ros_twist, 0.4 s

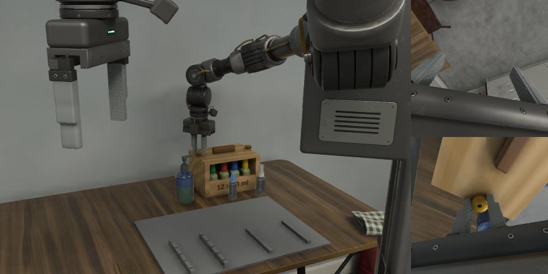R 508 -605 905, 0 0 -100, -98 22 0, 25. L 368 444 1301, 0 0 -100, 0 100 0, 110. Base. Camera 124 914 1441, 22 -93 -29, -97 -23 0

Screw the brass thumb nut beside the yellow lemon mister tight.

right_twist: {linear: {x: 0.000, y: 0.001, z: 0.000}, angular: {x: 0.00, y: 0.01, z: -2.07}}
right_gripper: {position: 0.019}
left_twist: {linear: {x: 0.000, y: 0.000, z: 0.000}, angular: {x: 0.00, y: 0.00, z: 0.00}}
left_gripper: {position: 0.110}
cmd_vel: {linear: {x: 0.000, y: 0.000}, angular: {z: 0.000}}
